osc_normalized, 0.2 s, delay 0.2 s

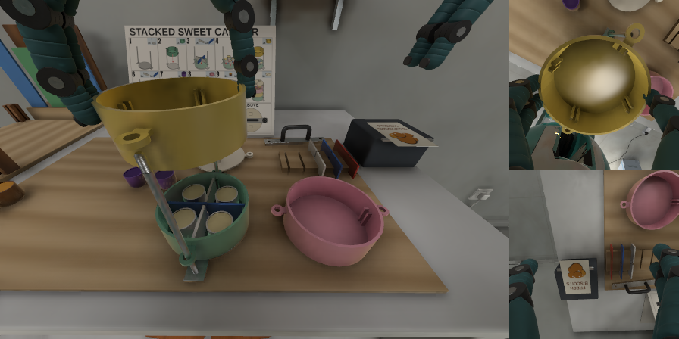R 404 -249 224, 0 0 -100, 0 100 0, 126, tips 0 -75 146, 12 74 147, -12 74 147. L 355 67 198, 0 -1 -100, 44 -90 1, 112, tips 0 66 146, 12 -64 147, -12 -63 147. Base. Head 0 37. Camera 195 0 232, 80 0 -60, 0 -100 0

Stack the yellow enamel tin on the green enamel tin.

[0.000, 0.000, 0.000, 0.000, 0.000, 0.000, -1.00, 0.000, 0.000, 0.000, 0.000, 0.000, 0.000, 0.000, 0.000, 0.000, -0.003, 0.000, -0.024, 0.000, 0.007, 0.000, -0.55, 0.000, 0.000, 0.000, 0.000, 0.000, 0.000, 0.000, 0.000, 0.000, 0.000, 0.000, 0.000, 0.000, 0.000]
